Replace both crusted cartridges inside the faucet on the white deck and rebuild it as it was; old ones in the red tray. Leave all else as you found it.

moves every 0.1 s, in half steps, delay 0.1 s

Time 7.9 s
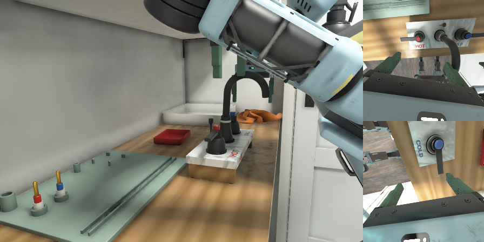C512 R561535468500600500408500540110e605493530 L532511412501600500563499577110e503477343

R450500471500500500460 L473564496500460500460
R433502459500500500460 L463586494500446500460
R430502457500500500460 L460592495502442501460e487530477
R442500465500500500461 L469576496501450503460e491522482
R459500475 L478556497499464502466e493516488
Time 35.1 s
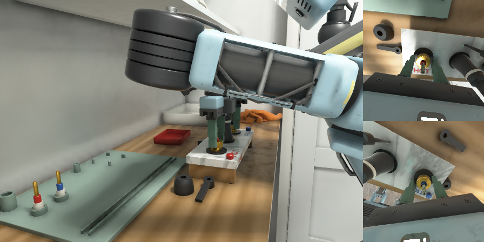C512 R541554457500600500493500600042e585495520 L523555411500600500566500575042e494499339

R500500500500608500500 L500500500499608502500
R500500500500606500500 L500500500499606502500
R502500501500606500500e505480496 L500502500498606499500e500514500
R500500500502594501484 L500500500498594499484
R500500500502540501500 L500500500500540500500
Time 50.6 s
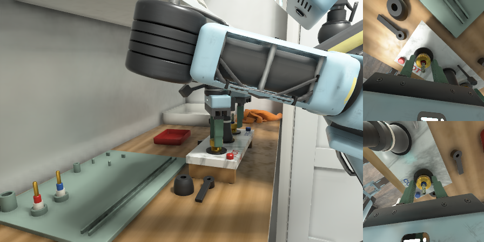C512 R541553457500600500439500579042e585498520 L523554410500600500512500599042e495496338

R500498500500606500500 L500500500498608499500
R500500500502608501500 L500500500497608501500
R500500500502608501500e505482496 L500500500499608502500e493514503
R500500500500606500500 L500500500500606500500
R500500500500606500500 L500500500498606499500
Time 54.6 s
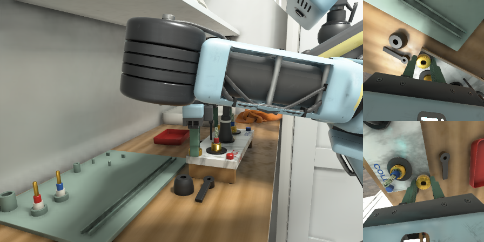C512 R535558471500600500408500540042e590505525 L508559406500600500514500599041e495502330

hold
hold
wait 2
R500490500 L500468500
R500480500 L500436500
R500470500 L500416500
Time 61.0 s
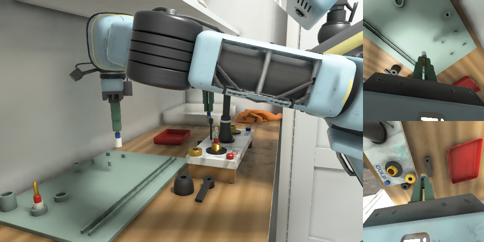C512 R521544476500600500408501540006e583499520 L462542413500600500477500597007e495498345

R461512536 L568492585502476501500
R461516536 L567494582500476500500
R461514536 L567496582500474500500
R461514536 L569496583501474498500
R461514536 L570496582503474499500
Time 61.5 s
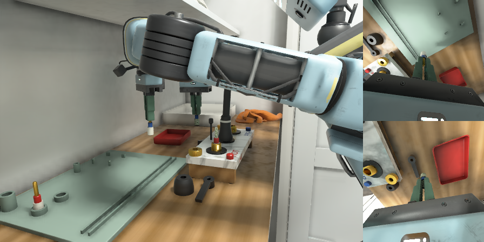C512 R510547486500600500408500540006e579502517 L480541435500600499455500589007e498495363

R462514535e483504486 L572494578502474501500e527484567
R462514535e481502485 L581494570500474500500e530480562
R466514532 L589494554500474500500
R470514530 L598494533500474500500
R473508525 L603490519502474501500
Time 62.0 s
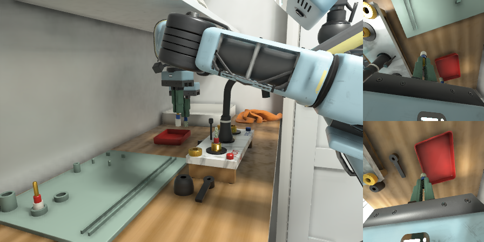C512 R500552496500600500408500540006e574504513 L505539454500600499433500574007e505491377

R478512519 L609490511503474499500
R484516513 L610490510501474498500
R493518507 L605492509500474500500
R498514503 L601494508500476500500
R499508502 L588496507500480500500
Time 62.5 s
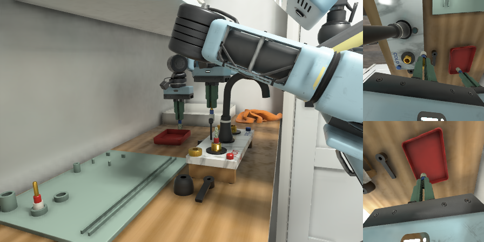C512 R496556499500600500408500540006e572507512 L533537456499600500417499556007e511486383

L569504506501484498500
L539518503501490498500
L514528500e501504506
L503522499500498500500
hold
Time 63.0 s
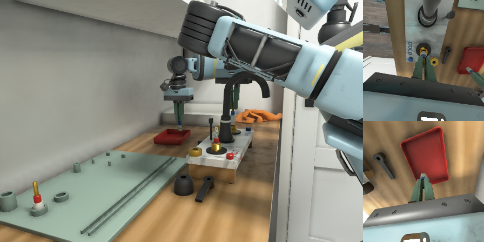C512 R496556499500600500408500540006e572507511 L543541457500600500413500549007e513485386

hold
hold
R499500502 L499502502
R495502504 L497506501
R494506505 L498510499
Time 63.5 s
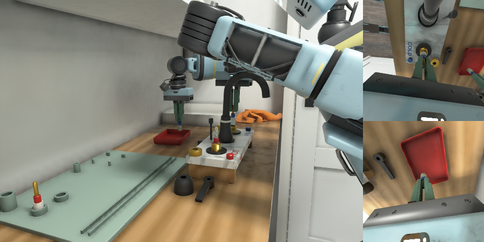C512 R496556500500600500408500540006e572507511 L543542457500600500413500549007e513485386

R494508505 L500510500
R495508504 L500510500
R495508504 L500510500
R496510502 L501510498
R499512502 L501510498
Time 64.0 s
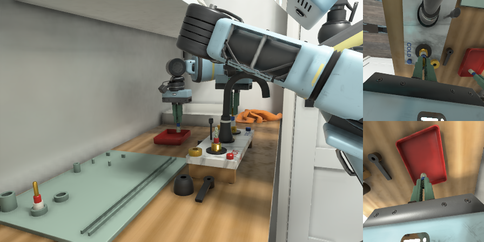C512 R494558501500600500408500540006e571508510 L543544457500600500413499549007e512487386

R500512500 L501510498
R501510498 L501510498
R501510498 L501510498
R500512500 L500512500
R500512500 L500512500
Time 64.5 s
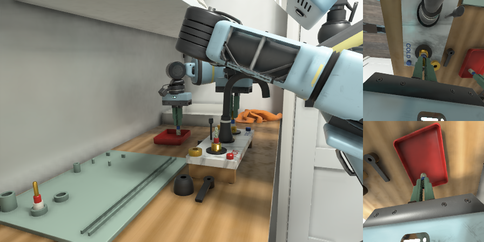C512 R494562501500600500408500540006e571510511 L543547457500600500413499549007e512488386

R500510500 L501512498498500499500
R500506500 L501510498
R500504500 L501510498
hold
R500502500500500500519
hold
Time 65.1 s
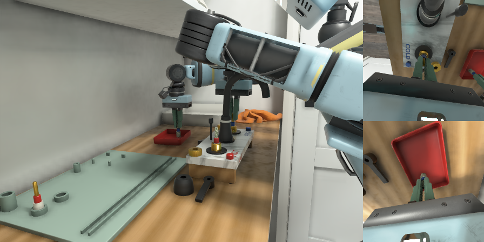C512 R494563501500600500408500540006e571511511 L543548457500600500413500549007e512489386

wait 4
L500500500500500500500
hold
hold
hold
L500500500500500500519
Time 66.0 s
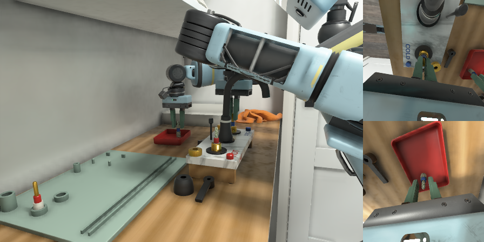C512 R494563501500600500408500540025e571511511 L543548457500600500413500549007e512489386

hold
hold
hold
L500494500
L500472500
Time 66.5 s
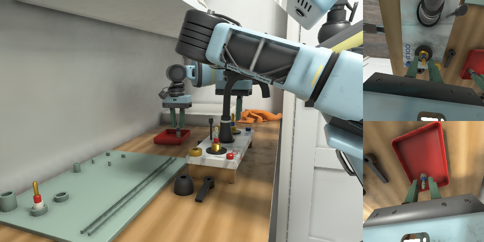C512 R494563501500600500408500540025e571511511 L543548457500600500413500549026e512489386

L494454498500502500500
L477452501498506499500
R500496500 L453464504498510499500
R498482499 L424488509500516500500
R498466499 L405506505500522500500
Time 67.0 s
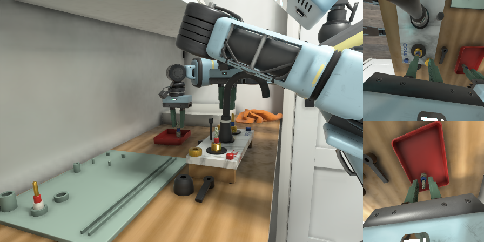C512 R494561501500600500408500540025e571510511 L531539458500600500418500558026e511487384

R499456497500502500500 L400514487500524500500
R501454491500504500500 L406512465499526502500
R501460477500510500500 L423506433499526502500
R504470459500518500500 L440502411500526500500e458502409
R507480444500526500500 L450500400500524500500e462502399
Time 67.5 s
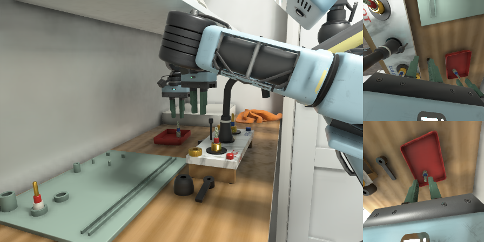C512 R495551494500600500413500549025e570505509 L510541443500600500434500575026e501491369

R507486437501530498500 L453500402500524500500e470506402
R507490432501532498500 L445502407500524500500e476510404
R507490430500532500500 L436502413498524499500
R508490428500534500500e488486482 L425504418498524499500
R507490430500534500500e487484479 L420504426497524501500
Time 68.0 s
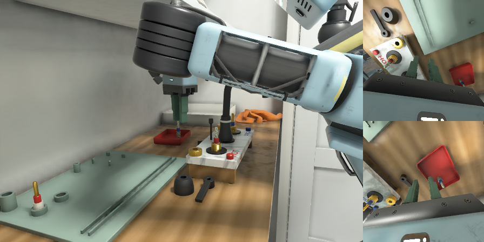C512 R497548478500600500429500571025e568502506 L495542421500600500451500587026e496494344

R507488430500532500500e484488477 L415504430499524502500
R507490430500532500500e485488475 L416504431500524500500
R505490428500534500500 L415504430500522500500
R507494430500534500500 L416508428498524499500
R507486430499532502500 L416502431500524500500
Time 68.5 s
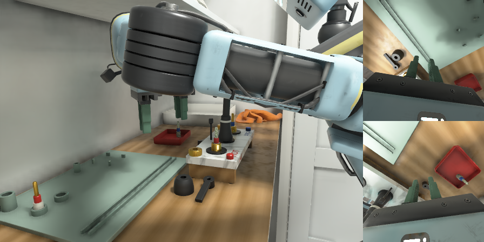C512 R499545457500600501456499590025e563499499 L470543400500600500473500596026e495499329

R507490430500532500500 L416504431499524502500
R507490430500534500500 L415504430499524502500
R509488431500534500500e486482464 L415504430498524499500e502500487
R513488431498534499500e489480466 L416506431498524499500
R519490433500534500500 L417504434499524502500
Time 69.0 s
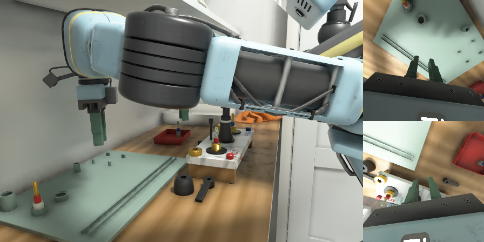C512 R502542438500600500486500599025e559495489 L447544381501600500495500600026e496501323

R526490433500534500500 L415506432499524502500
R532490435500534500500 L417504434500524500500
R539492442500534500500 L425506439500522500500
R544492446499532502500 L439512451499518502500
R544490446499532502500e501478484 L461526471499512502500
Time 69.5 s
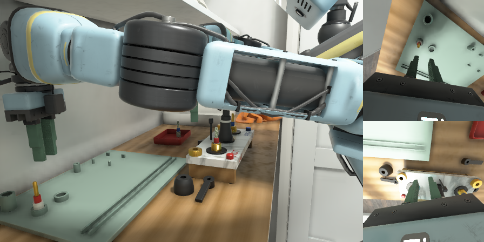C512 R510540423500600500514500599025e558491483 L429546366501600500513500599026e495503328

R542492449500532500500e502474479 L482530488
R539494454500528500500 L495520497
R532494464498522499500
R525494474498518499500
R518496481500512500500
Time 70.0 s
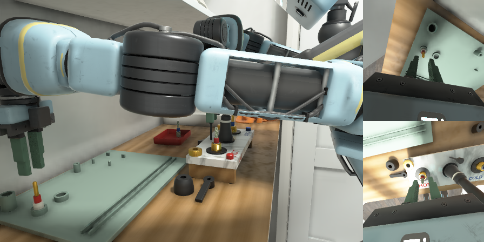C512 R520538412500600500537500593025e558486479 L427550364500600500515500599026e494505328

R508498488500506500500
hold
hold
hold
R500516500 L500514500
R500532500 L500532500
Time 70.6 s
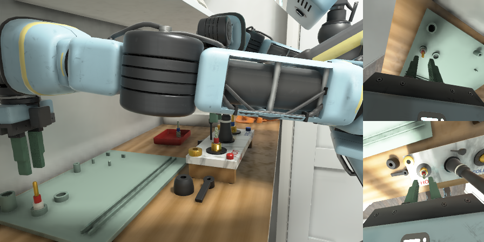C512 R521538410500600500540500592025e558486478 L427550365500600500515500599026e494505328

R502540501 L501542498
R502538501 L501542498
R500534500 L501534498
R500528500 L501528498
R500516500 L501516498
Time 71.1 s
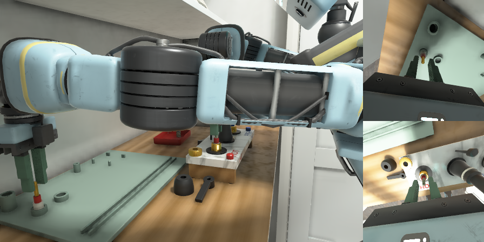C512 R521548410500600500540500592025e556491479 L427560364500600500515500599026e494510326

hold
hold
R500498500500500500474 L500500500500500500474
hold
R500500500
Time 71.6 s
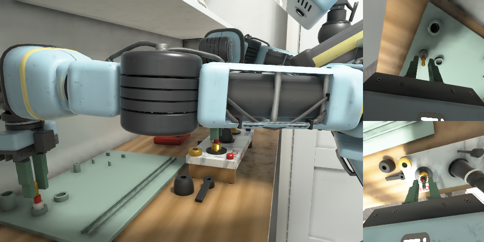C512 R521549410500600500540500592010e556492479 L427562364500600500515500599014e494510326

hold
hold
hold
R500478500 L500468500
R499456502e508474496 L502436501
R493444507500496500500e509472497 L507420505
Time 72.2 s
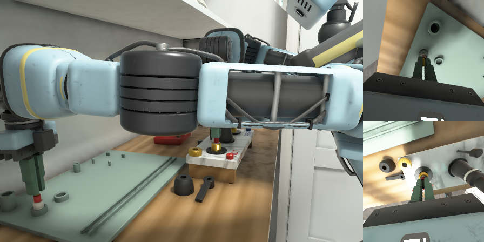C512 R521546410500600500540500592007e557489478 L427557364500600500515500599007e494507326

R484450513500488500500e509480501 L518426510
R466472528500478500500 L543448522500500500500
R452492542500468500500 L571472534
R441508554500460500500 L590488542
R435512560500454500500 L598492548
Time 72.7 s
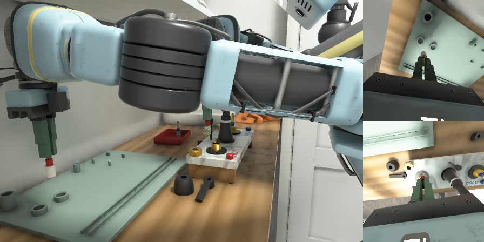C512 R513538418500600500521500598007e557490480 L438543370499600500515501599007e497503319

R438516569500450500500 L604492549e510490471
R448516576500450500500e501522523 L604492549
R462516581502452501500e509518533 L603494548501500498500
R471518585500450500500e511516537 L605494552
R478520589500450500500 L605494552
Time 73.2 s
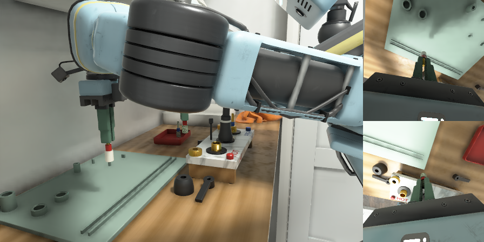C512 R499543440501600500472500596007e558496487 L469541384499600500515500599007e499500314

R482520590500452500500 L603492551
R485518589500454500500 L602492550
R486518587500454500500 L603492551
R485518589500452500500 L605494552e496476538
R485520589500452500500 L603492551
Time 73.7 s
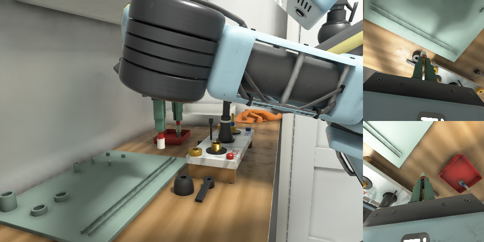C512 R495547461500600500438500578007e562502498 L493539396500600500515500599007e498496321

R485520589500452500500e515512527 L603492551500500500500
R485520586500454500500e514508522 L602494550
R487518576500460500500 L589496544
R489518563500466500500 L573502535501500498500
R493518539501478503500 L544516520
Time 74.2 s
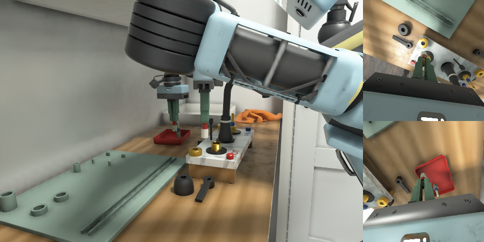C512 R491553485501600500411501545007e565505503 L521538409499600499515501599007e497490337

R496522519501488503500 L519530508
R498516506 L504524501
R499506502
hold
hold
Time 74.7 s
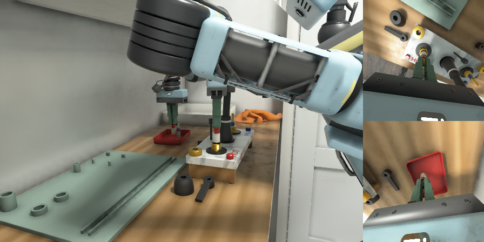C512 R490556488500600500408499540007e565507504 L523542410500600500515500599007e496492338

R500502500 L500502500
R500506500 L497506501
R500510500 L497510501
R500510500 L498510499
R500510500 L500510500
R500512500 L500510500
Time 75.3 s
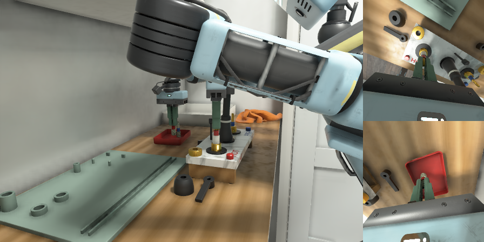C512 R490558488500600500408499540007e565509504 L523544410500600500514500599007e496493338

R500512500 L500510500
R500512500 L500510500
R500512500 L500510500e499500497
R500512500 L500510500e500500500
R500510500 L500510500e499500497
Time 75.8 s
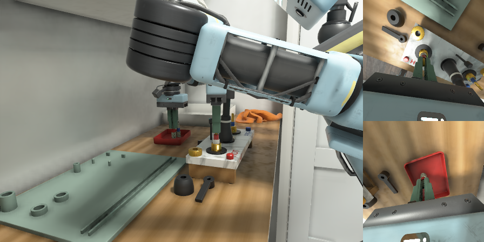C512 R490561488500600500408500540007e565510504 L523547410500600500515500599007e496494338

R500508500 L500510500
R500508500 L498510499
R500506500 L500510500
L500508500
R500502500
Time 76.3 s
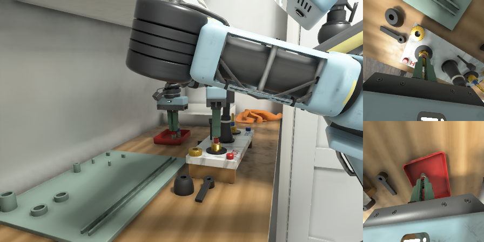C512 R490563488499600500408499540007e565511505 L523549410500600500514500599007e496495338

R500502500499500497519
hold
R498502499500500500500
hold
hold
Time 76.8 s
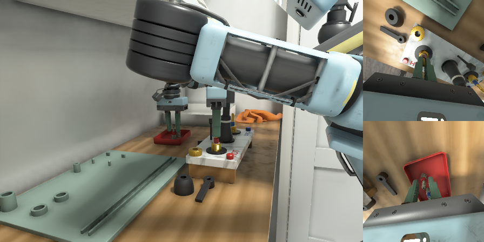C512 R490564488500600500408500540026e565511504 L523549410500600500514500599007e496495338

hold
L500500500
hold
hold
hold
L500500500500500500519
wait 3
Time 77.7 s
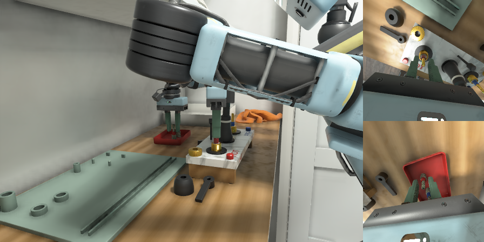C512 R490563488500600500408500540026e565511504 L523549410500600500515500599026e496495338

R500490500 L500496500
R500466500 L500488500
R507446497500500500503 L500476500
R523440491 L500464500
R545450484500500500504 L495462497500500500506
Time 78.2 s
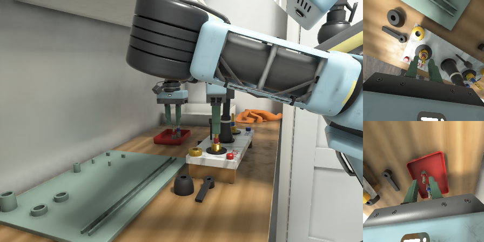C512 R492554487500600500408500540029e566507505 L523544410500600500514500599026e496493338

R570466475e545478548 L485468494
R590480467500500500505e553484553 L472484491500500500507
R597484464e557488551 L464502490
R600484464498500499504e551488542 L457518485500500500506
R600482464 L457522485
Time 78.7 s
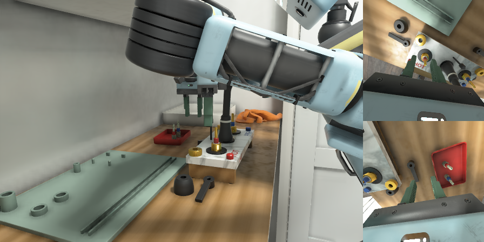C512 R517547478499600500408499540042e580503518 L514542407500600500515500599043e496494333

R595484463499500497503 L461524486
R585492468 L472530491
R565502476 L482532495500500500503
R539518485 L491526499
R518526491 L496518499
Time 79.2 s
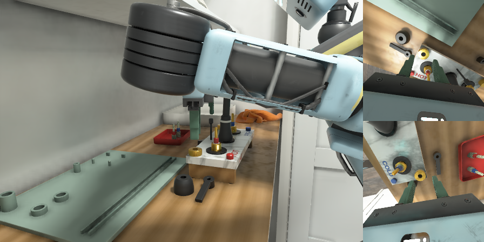C512 R534547472500600500408500540045e589503524 L509548406500600500515500599046e495499329

R507518497 L498508499
L500502500
hold
hold
R500520500e502504501 L500520500e500500500
R500540500e502512504 L500538500e498508499
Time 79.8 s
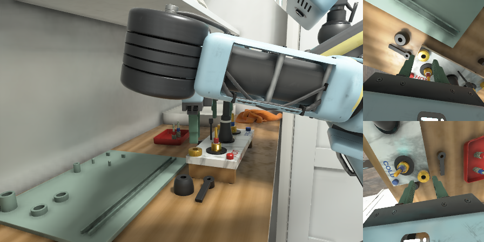C512 R535549471500600500408500540045e589504525 L508550406500600500515500599046e495499329

R500544500 L500544500e496520502
R500536500 L500538500
R500520500 L498522499
hold
R500500500
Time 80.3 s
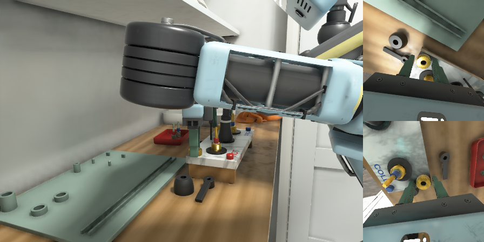C512 R535558471501600500408501540045e589507525 L508559406500600500515500599046e494503329

R500500500500498500477 L502500501500500500476
hold
L500500500
hold
hold
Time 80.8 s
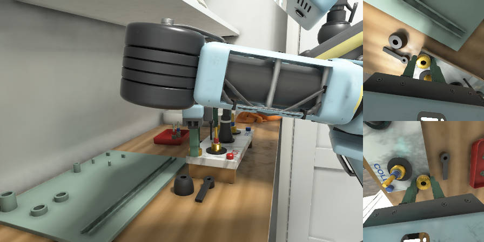C512 R535558471501600500408501539034e589507525 L508559406500600500515500599034e494503329

hold
R500472500 L500472500
R500444500 L500442500
R501424496 L504422501500498500500
R505422489 L512420503500496500500e510456507
R513434470 L532436510500488500500
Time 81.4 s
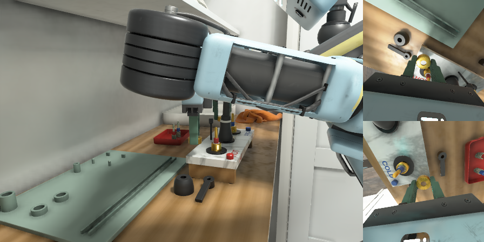C512 R535544470500600500408500539034e589501524 L509544406500600500513500599034e496496330

R522452450 L551452518500478500500
R527470443500500500500e483468479 L560470519500474500500
R523484448 L554486517500478500500
R515510464 L535510512500484500500
R507532483 L515532506
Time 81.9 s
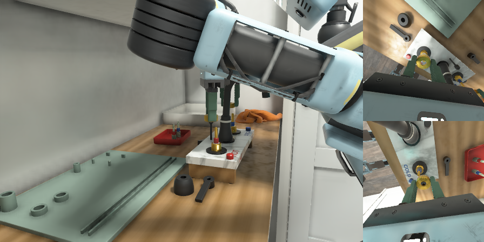C512 R541536458500600500408500539034e585495519 L522537410500600500495500600034e497489337

R502546494 L505546503
R501546498 L502546501e495516504
R502542501 L500542500
R502536501 L500536500
R500522500 L500522500
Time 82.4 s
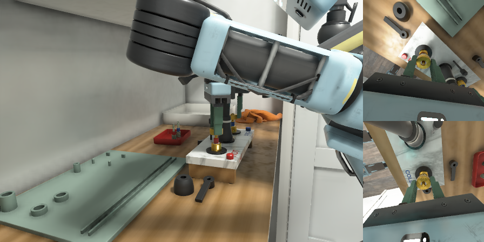C512 R541549457500600500408500539034e584501521 L523549410500600500493500600034e496494338

L500508500
R500500500
R500500500
hold
R500504500 L498504499
R500506500 L498506499
